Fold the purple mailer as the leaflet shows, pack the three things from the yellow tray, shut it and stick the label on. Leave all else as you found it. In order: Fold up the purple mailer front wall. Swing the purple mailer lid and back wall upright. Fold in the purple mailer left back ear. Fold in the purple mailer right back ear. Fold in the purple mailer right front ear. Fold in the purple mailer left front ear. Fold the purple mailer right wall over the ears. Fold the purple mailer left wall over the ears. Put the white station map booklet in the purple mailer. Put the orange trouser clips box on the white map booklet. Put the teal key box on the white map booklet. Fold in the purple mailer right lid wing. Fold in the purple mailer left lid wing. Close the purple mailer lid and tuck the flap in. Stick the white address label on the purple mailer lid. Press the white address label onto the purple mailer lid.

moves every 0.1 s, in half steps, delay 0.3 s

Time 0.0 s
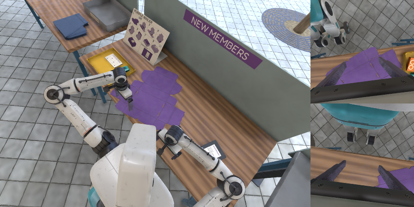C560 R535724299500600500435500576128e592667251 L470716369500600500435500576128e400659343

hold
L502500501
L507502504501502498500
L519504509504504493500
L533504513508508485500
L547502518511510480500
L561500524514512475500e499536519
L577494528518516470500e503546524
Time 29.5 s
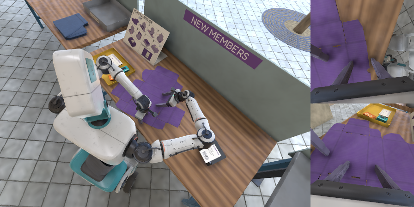C560 R531746396442576530546500589099e579679303 L503748357504600507454508412071e444665400

L519498536
L521486542
L523472543
L523464543
L524462545
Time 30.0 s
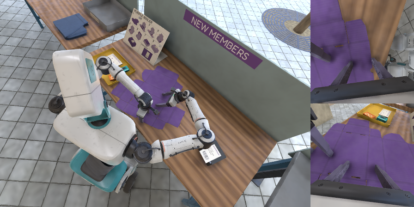C560 R531746396442576530546500589099e579679303 L504748360502600505453505412075e444666401

L509474516
L488500474
L469528438
L476542455
L496540493
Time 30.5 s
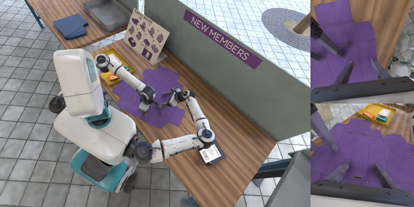C560 R532746396442576530546500589098e579679303 L508740367504600507454508412070e442662401

L514524525
L522504539
L516480533
L516458533
L514458525
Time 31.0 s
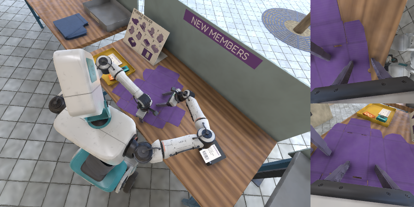C560 R532746396442576530546500589098e579679303 L505747360504600508454509412070e444665400

L513464523
L515470529
L518476534
L522482541
L524486545
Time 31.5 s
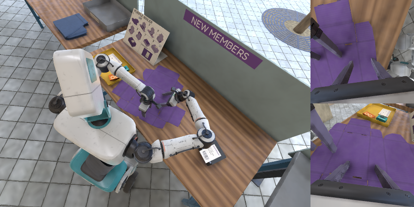C560 R532746396442576530546500589098e579679303 L508738367504600508454509412070e442662401

L522492546
L524500545
L522508541
L518514532
L503514503
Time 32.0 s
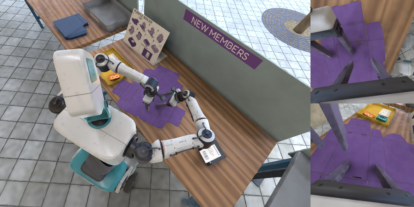C560 R532746396442576530546500589098e579679303 L513733378504600507454508412070e441661401

L488512474
L480512460
L477512457498500501460
L478510461491500505460
L484506467484500509460
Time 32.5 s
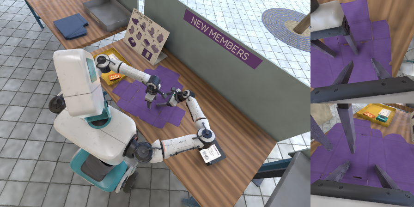C560 R532746396442576530546500589098e579679303 L515736381504600508454508412070e442663401

L492504481
L498504494497500503460
L500504500498500501479
L501502504498500501470
hold
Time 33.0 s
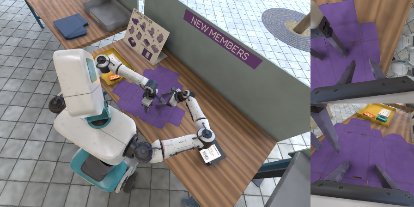C560 R532746396442576530546500589098e579679303 L510737371500600501454501411043e442665402

hold
L502502501
hold
hold
hold
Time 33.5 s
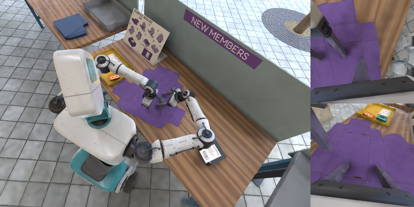C560 R532746396442576530546500589098e579679303 L510737371500600500454500411000e442665402

L490510480503500497540
L478518461507500496540
L474520453509502495540
L476518455509502495540e505482490
L483512470506500498540
L491506484502500499531
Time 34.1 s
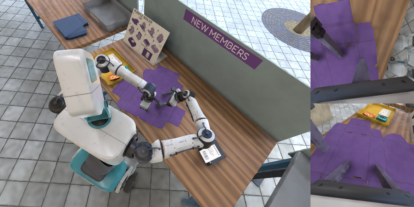C560 R532746396442576530546500589098e579679303 L508739366502600503454503411000e442664402

hold
hold
hold
L502514501
L501524502
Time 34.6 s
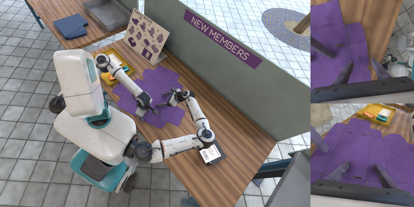C560 R532746396442576530546500589098e579679303 L503742359505600508453509412070e443661400

L501530502
L501530502
L502522501
L504512505
L508510512
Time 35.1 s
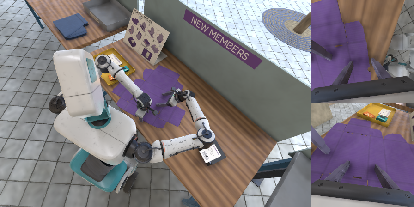C560 R532746396442576530546500589098e579679303 L504746359504600508453509412070e443663400

L512510521
L515508529
L518506534
L520498540
L527486548
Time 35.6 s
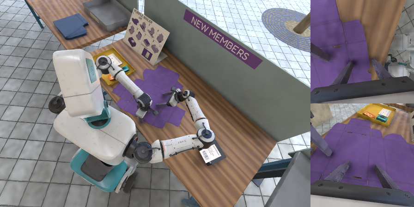C560 R532746396443576530546500589098e579679303 L504748359503600506452507412072e443665401

L528472552
L527464548
L526462547
L522470539508498493504
L502500499508496493500
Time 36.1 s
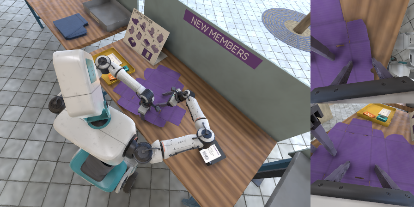C560 R532746396442576530546500589098e579679303 L506745364502600504452504413076e443665401

L481532462
L483544463
L495538491
L512522521
L520504540
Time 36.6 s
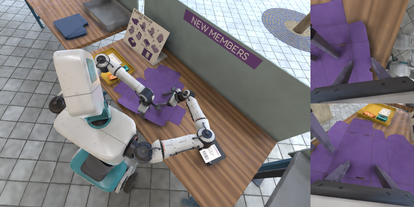C560 R532746396443576530546500589098e579679303 L506742363504600508453509412070e442663401

L516480533
L514460527
L516456533
L519464538
L521470544
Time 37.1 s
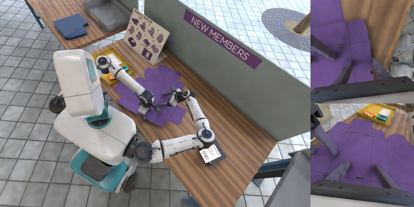C560 R532746396443576530546500589098e579679303 L507745365504600506453507412072e443665401

L525476551504498499507
L528484559
L526488553
L525492551
L525500551
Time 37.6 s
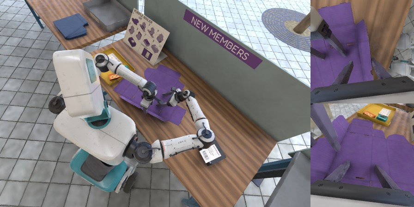C560 R532746396443576530546500589098e579679303 L511735372503600506453507412071e441662401

L524508547
L520514540
L503516510
L488514479502500499510
L479514462
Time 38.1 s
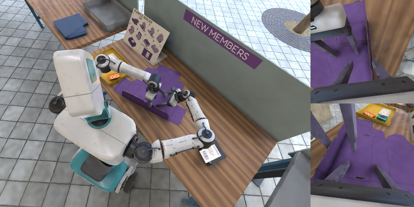C560 R532746396443576530546500589098e579679303 L517733384503600506453507412071e443663400

L477514457500500500460
L480512460493500504460
L484506467486500508460
L491504482487500506460
L499502496494500502460
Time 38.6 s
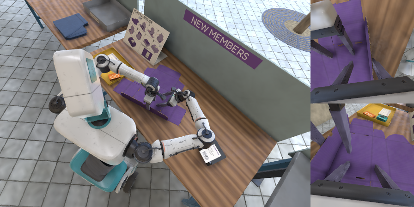C560 R532746396443576530546500589098e579679303 L514737378504600507453508412070e442663401

L501502502498500501461
hold
hold
hold
hold
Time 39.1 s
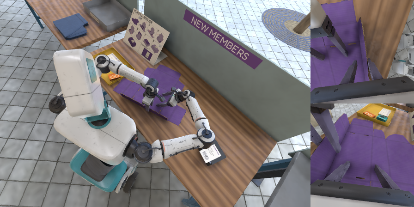C560 R532746396443576530546500589098e579679303 L511737373500600500453500412041e442665402

hold
hold
R504514501500500500460
R523482514502504508460e500498500 L499502498
R552464522508510514460 L486502473
R570460519516510520460 L471500442501496502500e499482496
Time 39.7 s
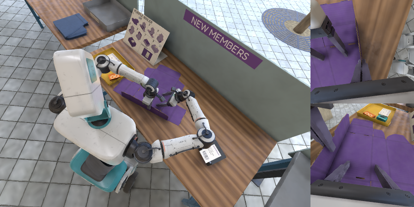C560 R532746396443576530546500589098e579679303 L511737373500600500452500412003e442665402

R584476509519510528460 L464498425
R595488504520512532460 L465490431498498501500
R599494502522512533460 L473458458497498490500
R594498502521512529474 L483422484498500480500
R557520502511508518500 L487406498497500476500
